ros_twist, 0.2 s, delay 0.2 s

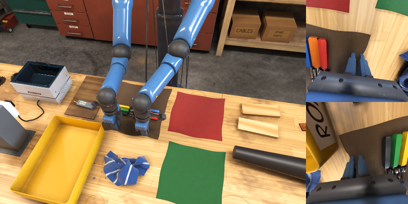R 644 -180 893, 1 0 -100, -100 10 -1, 13. L 658 -29 893, 0 0 -100, 100 -9 0, 13. Camera 1181 131 1799, -61 -13 -78, -16 99 -4

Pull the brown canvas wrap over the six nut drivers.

right_twist: {linear: {x: -0.014, y: 0.002, z: 0.000}, angular: {x: 0.00, y: -0.01, z: 0.00}}
right_gripper: {position: 0.000}
left_twist: {linear: {x: -0.016, y: 0.004, z: 0.000}, angular: {x: 0.00, y: 0.00, z: 0.00}}
left_gripper: {position: 0.004}
